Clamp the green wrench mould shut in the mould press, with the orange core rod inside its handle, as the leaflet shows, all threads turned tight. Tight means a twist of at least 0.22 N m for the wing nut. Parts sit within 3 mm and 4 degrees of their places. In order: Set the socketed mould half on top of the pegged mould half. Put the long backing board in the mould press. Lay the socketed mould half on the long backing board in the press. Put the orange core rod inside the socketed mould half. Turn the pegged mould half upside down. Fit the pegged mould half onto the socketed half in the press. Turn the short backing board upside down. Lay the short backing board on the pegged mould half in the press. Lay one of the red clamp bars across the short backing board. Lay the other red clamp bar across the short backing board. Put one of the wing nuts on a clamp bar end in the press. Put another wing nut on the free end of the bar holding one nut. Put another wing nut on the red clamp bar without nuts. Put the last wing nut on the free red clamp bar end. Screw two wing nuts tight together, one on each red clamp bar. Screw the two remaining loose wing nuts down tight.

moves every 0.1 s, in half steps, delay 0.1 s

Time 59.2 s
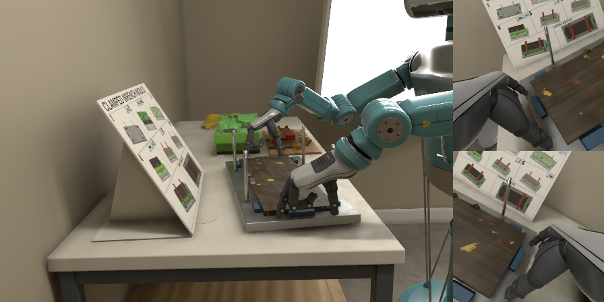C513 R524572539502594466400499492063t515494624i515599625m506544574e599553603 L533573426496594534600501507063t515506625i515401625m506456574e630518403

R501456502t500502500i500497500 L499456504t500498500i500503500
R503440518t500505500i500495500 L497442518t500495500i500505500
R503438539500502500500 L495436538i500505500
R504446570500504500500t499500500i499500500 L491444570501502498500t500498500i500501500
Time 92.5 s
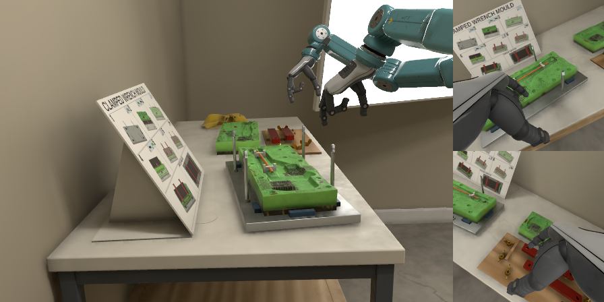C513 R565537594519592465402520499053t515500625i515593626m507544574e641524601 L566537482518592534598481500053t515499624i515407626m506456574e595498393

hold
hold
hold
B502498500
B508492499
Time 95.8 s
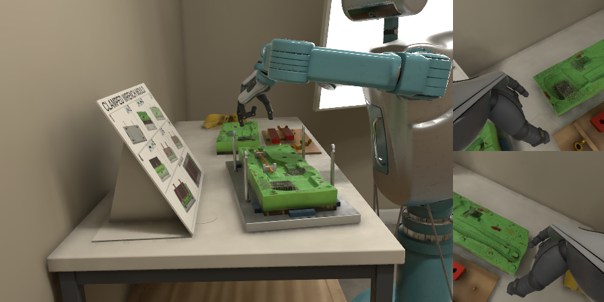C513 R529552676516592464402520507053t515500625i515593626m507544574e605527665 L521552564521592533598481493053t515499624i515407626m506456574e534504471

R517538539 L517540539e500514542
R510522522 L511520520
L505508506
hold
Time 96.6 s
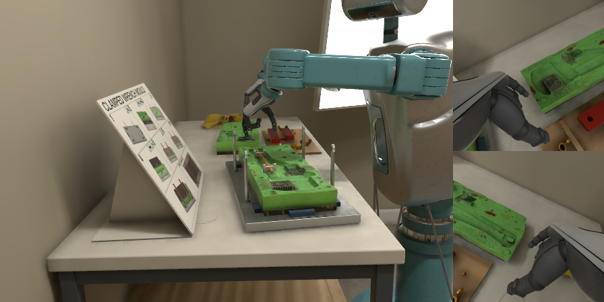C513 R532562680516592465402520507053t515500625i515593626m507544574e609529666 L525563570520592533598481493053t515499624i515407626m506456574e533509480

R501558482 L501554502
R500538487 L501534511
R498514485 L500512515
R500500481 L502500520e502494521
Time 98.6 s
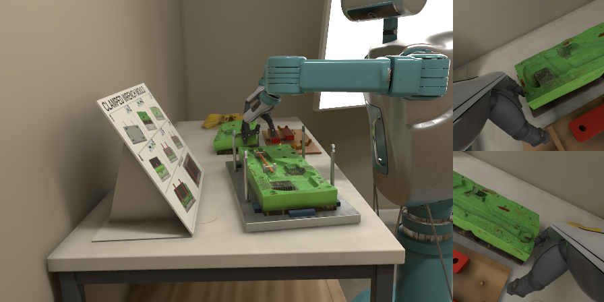C513 R531566669516593466403521511055t515500625i511596624m507544574e616530667 L524567578520593532598479498055t515499624i511403624m506456574e534513489

R487442481i513492502 L498440514i510508502
R482438482i513491502 L493434515i510509502
R479438481 L489434515i511509502
R474440482i513491502 L485436516
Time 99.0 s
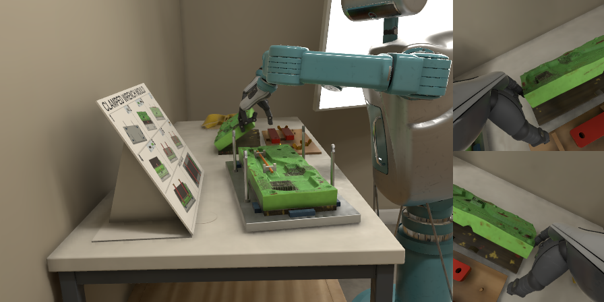C513 R529556669516593466403521511054t515500625i513594624m507544574e611529666 L521556578520593532598479499053t515499624i511406625m506456574e534507488

R476442482 L488438517i511508502
R491446481i513492502 L504440516506510502500i512508502
R508450480496490501500 L521444515506510500500
R530458478494490498500 L541454515507510498500i513508502e506474502
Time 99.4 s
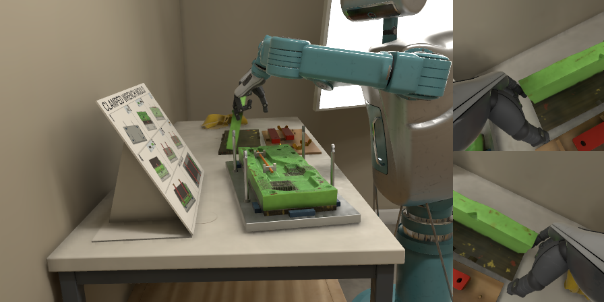C513 R526546669517592466403522511053t515500625i514593625m507544574e603527665 L519546578521593531597478499053t515499624i512406625m506456574e535502489

R544468478495488496500 L557466513507512496500
R551476478495488496500e538486512 L561472512506512495500i514508502
R551478478493490496500i512494502 L561474512506510494500i514510502
R544480478493490496500 L557476513507510496500i514511502
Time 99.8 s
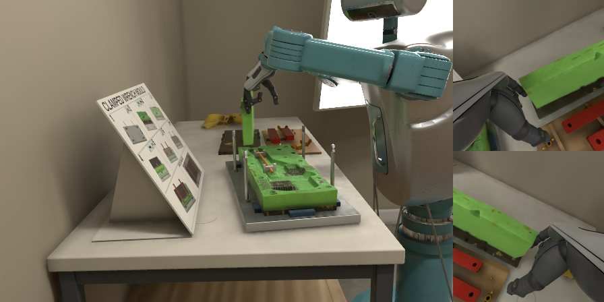C513 R536541669522591466405528511053t515500625i515593625m507544574e609524667 L529541577526591531596473499054t515499624i513405625m506456574e536498489

R534482477 L546480512507510496500i514512502
R517486478493488502500 L527484513i515512502
Ri513493501 L514486515
Li514512502
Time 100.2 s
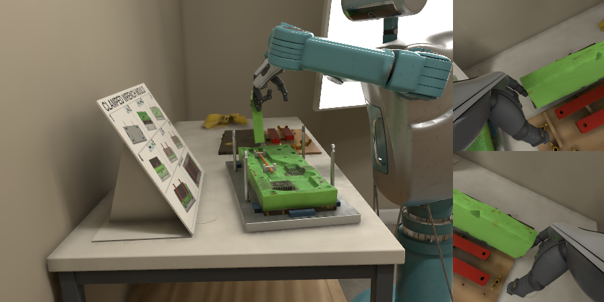C513 R543539669526590466406531511053t515500625i515593626m507544574e615522668 L535539577530590531595469500054t515499624i515405625m506456574e536497489

Li513512502
Ri513492501
Li513512502
R496494478 L507492517
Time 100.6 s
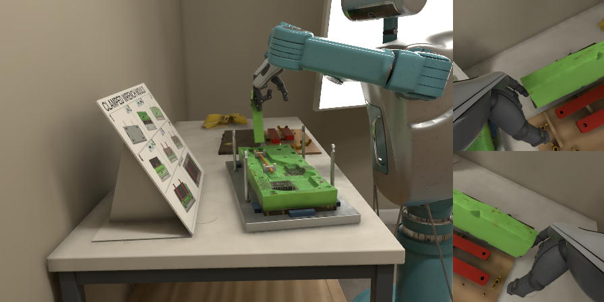C513 R543539669526590466406531512054t515500625i515595625m507544574e615522668 L535539577530590531595469500053t515499624i515407626m506456574e537497489

R494506479i513491501 L505504516
R487520479 L499516518
R477526480i513490501 L488522517i512511501
R467524479 L478520518
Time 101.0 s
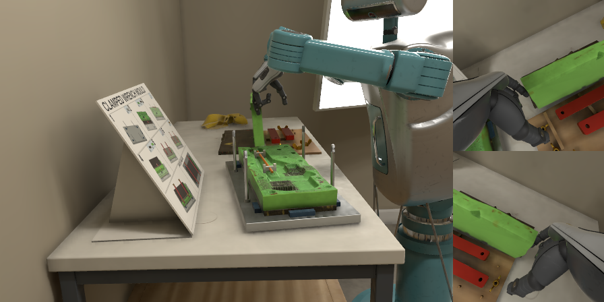C513 R541543669526590466406531512054t515500625i515595625m507544574e615522668 L534543577530590530595469500053t515499624i516408626m506456574e536499489

R456512480i513490502 L467508519
R449508482 L460502521509512505500i512508500
R443514480494488506500 L456508522508512507500
R446522479495488509500i513495501 L458514521508512509500i511504500e498510499
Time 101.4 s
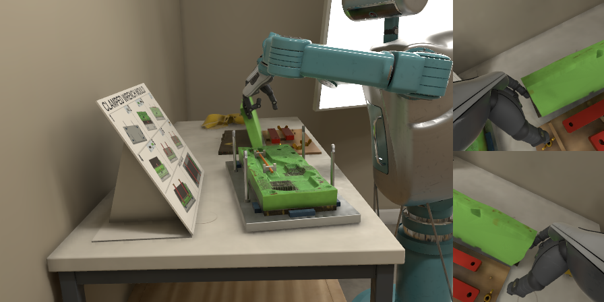C513 R532545670524591465405529512052t515500625i516590626m507544574e607525666 L525546577528591531596471499050t515499624i516412626m506456574e535502489

R452528479496488513500 L466520521509512513500i511503501
R456534478495488517500i512495501 L470524522509510517500
R461536478495488517500 L473528521509510517500i510505502
R463538478495486515500 L475530521507512517500
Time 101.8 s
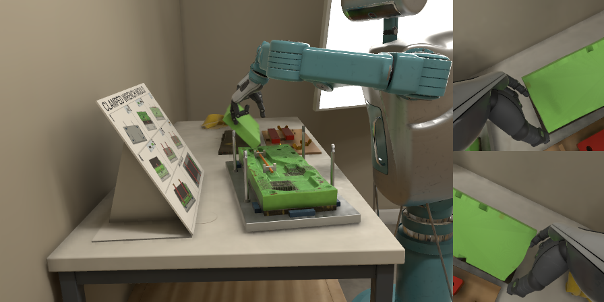C513 R522551670514593466403519512054t515500625i516594625m507544574e602528664 L515552578519593531598480499052t515499624i517408625m506456574e535504489

R463540478495486511500 L477534520507512512500i510505501
R467540477494488506500 L479534521
R472540477494488505500i511491502 L483534520i509505501
R476538476 L490532520
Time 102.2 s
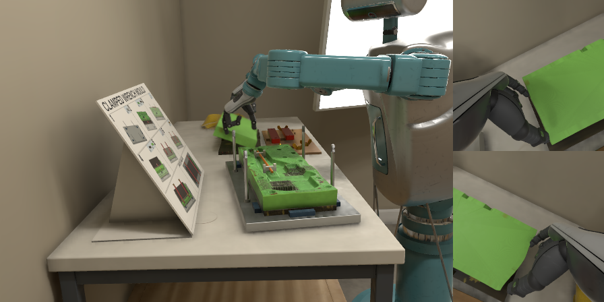C513 R515560671509594467402514512054t515500625i516595625m507544574e600532663 L508561578514594531599486499052t515499624i517408625m506456574e534509489

R480534477i511490502 L494530519i509504501
R486528477i511489502 L499524518e501514504
R491522476 L502518520i509504501
R492514477t500495500i511495503 L507510517t500504500i509500501
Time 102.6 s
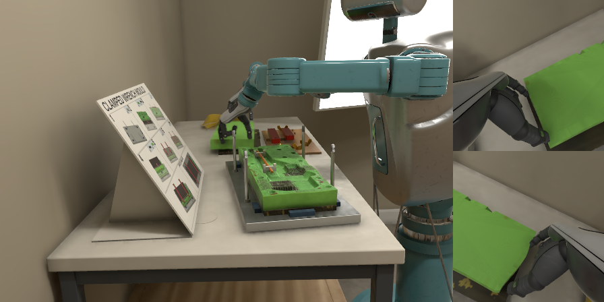C513 R512568671509594467402514512054t515500625i516594626m507544574e597535661 L504568578514594532599486499053t515500624i516408626m506456574e534514490

R493510483t500494500i511498502 L509508511t500506500i509496501
R495510490t499494500i511500502 L507508504t500507500i509495501
R498508499t499495499i511502500 L507506496t499507500i509494501
R500506508t497496499i510503500 L505502489t498504500i508495500
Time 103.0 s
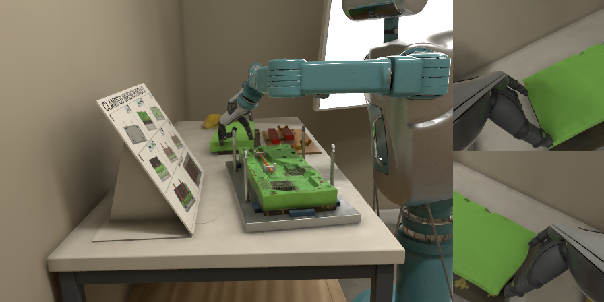C513 R512568672509594466401514511058t518495625i518593627m507544574e595535660 L504569577515593533599486497060t517505625i517405626m506456574e534515488

R500506521t497499500i502505499 L503500478t496503499i508495499
R499504525499494504500t499502500i495505498m500500499 L501500471503506505500t496497499i501500499
R501502525501498504500i492504498 L499502470502502507500t497495500i497504499
R502500521502504507500t500502500m500500498 L500502479501498509500i493506500
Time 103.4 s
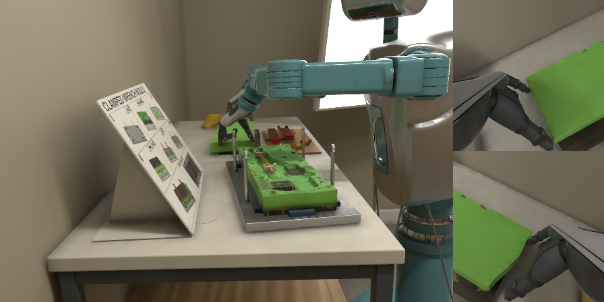C513 R511569677509593465401512508061t515494625i519597626m507544574e592533659 L504569572513593533599488495062t515506625i521402626m506456574e533515482

R500502513501508511500m500500501 L499502489501494511500t500496500
R500504506500508513500t500505500i499496500 L499502496501492511500t500499500i498502500e499492502
R499502502501506511500t500505500 L499502498499492510500t500499500m500500499
R500502500502506507500 L498500499500494508500t500497500m500500501
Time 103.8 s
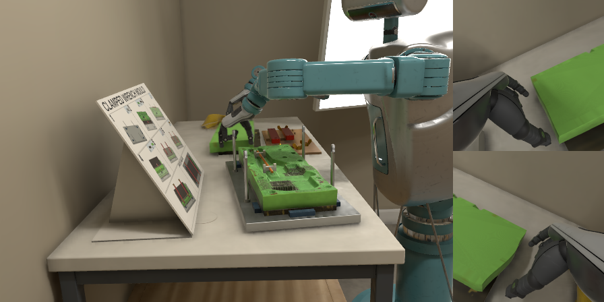C513 R511570680500594466401504512057t515498625i516596626m507544574e596535660 L504570569505594534600495500056t515502624i515407626m506456574e533515480

R500500500501504504500t499500500m500500499 L500500500t500498500m500500499
Rt500499500i500501500m499500500 Lt500499500m500500501
Rt500501500i500499500m500500499 Lt500499500
Ri500499500m500500499
R499504496i500499500 L497502503
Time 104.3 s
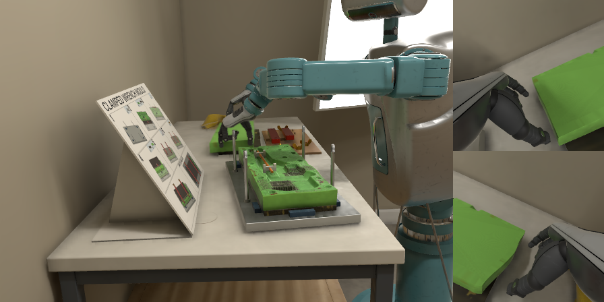C513 R511570680497594466401502515054t515500625i515594626m506544574e599537661 L504570569501594534600498502054t515500624i515407625m506456574e533514480

R495514482499502498500m500500499 L488512511499502498500
R492518472497504495500t500499500m500500501 L482520518499504496500
R493514475e504500501 L488514519
R498504479 L498504520
